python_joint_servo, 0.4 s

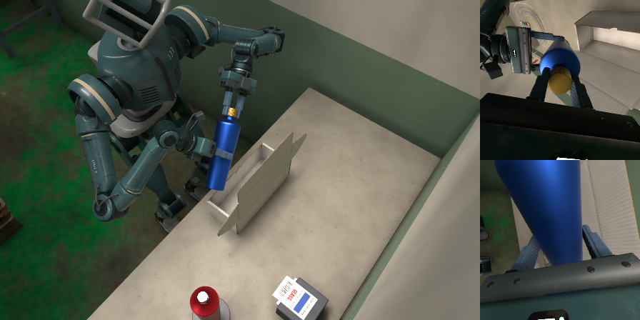R joints 52 34 -36 130 -117 91 -30, 428 -63 1074, 44 53 -73, 85 2 52, 70. L joints 61 47 -40 134 -96 67 -123, 385 45 1141, 32 -78 -54, 49 63 -61, 34. Torso joints 406. Base. Camera 908 -522 2077, -35 40 -84, 78 63 -2
right.servo_j([0.904, 0.595, -0.636, 2.265, -2.044, 1.581, -0.521])
right.gripper.move(0.070)
left.servo_j([1.065, 0.825, -0.695, 2.330, -1.677, 1.165, -2.152])
left.gripper.move(0.034)
torso.move(0.406)
base.move(0.000, 0.000, 0.000)

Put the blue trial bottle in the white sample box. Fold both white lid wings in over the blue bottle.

right.servo_j([0.903, 0.596, -0.638, 2.272, -2.056, 1.579, -0.517])
right.gripper.move(0.056)
left.servo_j([1.059, 0.830, -0.690, 2.334, -1.674, 1.157, -2.151])
left.gripper.move(0.050)
